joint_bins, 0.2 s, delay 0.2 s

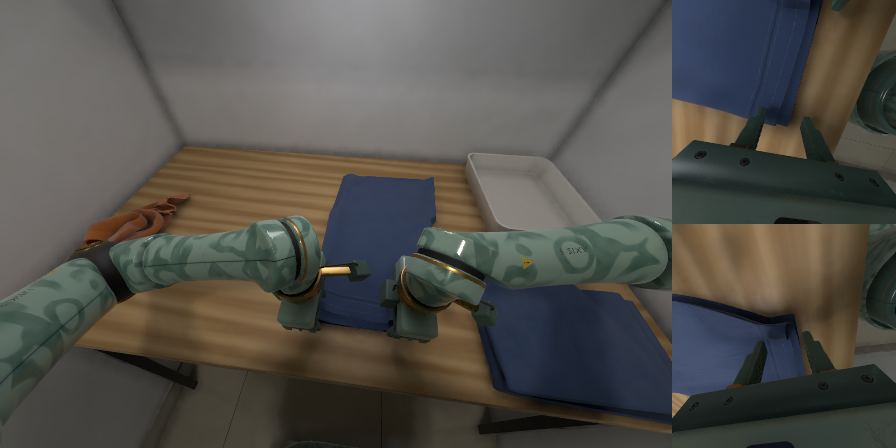R joints 94 32 -96 131 -142 99 -19, 380 -73 828, 12 11 -99, -99 1 -12, 50. L joints 68 29 -71 132 106 -130 47, 375 66 827, 12 -12 -99, -99 1 -12, 49. Torso joints 226. Base. Head 7 47. Camera 195 9 1259, 67 8 -74, 12 -99 0

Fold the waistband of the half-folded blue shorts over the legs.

125 128 125 126 124 125 129 116 121 127 130 126 122 127 124 114 128 128 128 128 128 128
